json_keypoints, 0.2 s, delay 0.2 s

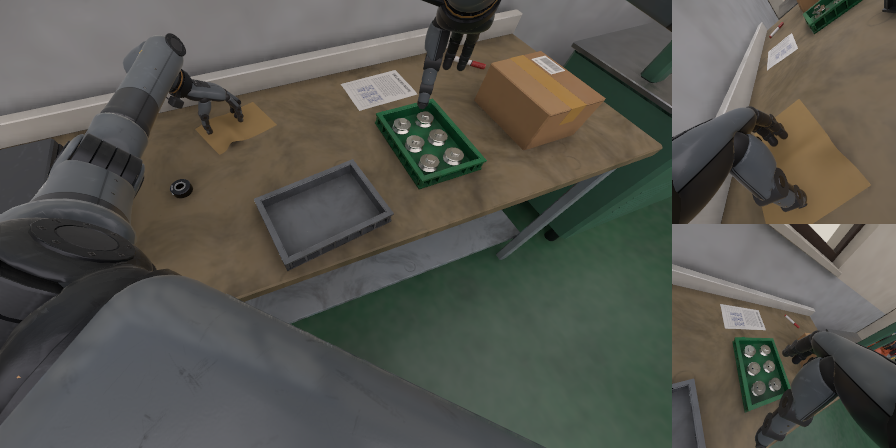R 584 64 1125, 0 0 -100, 100 0 0, 96, tips 17 -13 122, 29 106 123, 6 107 125, -18 107 121. L 590 592 852, 0 1 -100, -90 43 1, 75, tips 16 -1 124, 28 -92 124, 6 -92 125, -17 -93 121. Camera 112 28 1407, 47 21 -86, 41 -91 0
{"right": {"points": [583.7, 64.2, 1245.3, 525.6, 64.2, 1125.3, 641.6, 64.3, 1125.3], "thumb": [16.8, -12.7, 121.9], "index": [29.1, 106.0, 123.5], "middle": [5.6, 107.0, 124.6], "ring": [-18.0, 106.8, 121.1]}, "left": {"points": [590.3, 591.3, 972.4, 547.4, 613.0, 852.7, 632.6, 571.9, 852.1], "thumb": [16.5, -1.1, 123.6], "index": [27.7, -91.8, 124.4], "middle": [5.6, -92.5, 124.5], "ring": [-16.7, -92.6, 121.0]}}

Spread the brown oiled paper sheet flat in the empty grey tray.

{"right": {"points": [583.4, 64.1, 1245.3, 525.4, 64.0, 1125.3, 641.4, 64.1, 1125.3], "index": [29.1, 105.9, 123.5]}, "left": {"points": [590.5, 590.8, 969.2, 547.7, 612.7, 849.5, 632.8, 571.6, 848.9], "thumb": [16.6, -1.2, 123.7], "index": [27.2, -92.1, 124.3], "middle": [5.6, -92.1, 124.4], "ring": [-16.6, -92.8, 121.0]}}
